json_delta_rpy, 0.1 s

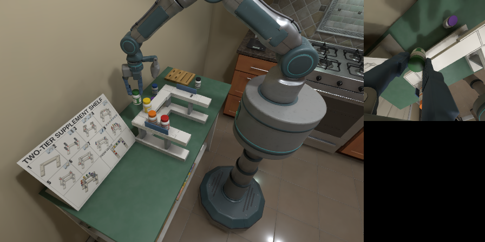R 642 214 243, 0 0 -100, -78 -63 0, 34. Base. Camera 124 814 844, 29 -63 -72, -89 -45 4

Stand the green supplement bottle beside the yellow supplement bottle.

{"arm": {"position": {"x": -5.6, "y": -3.8, "z": 4.3}, "rotation": {"roll": -0.4, "pitch": -0.1, "yaw": -4.1}, "grip": 0.27}}
